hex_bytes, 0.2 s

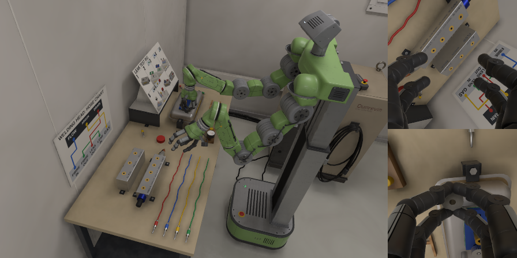R 34 993 1303, 0 100 -1, -95 0 30, 0, tips 19 -4 145, 18 7 145, -18 7 146, -18 -6 146. L -11 885 882, -64 76 -10, -64 -60 -49, 64, tips 18 40 147, 18 -40 147, -18 -39 146, -18 39 146. Base. Camera 1136, 5 66 75, 100 -7 0

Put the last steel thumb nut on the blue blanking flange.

75C8517BA7FF804CEBFF58008008008008008008008008008008008008008008008008008007D7800800800800800800800800800800800800800800800
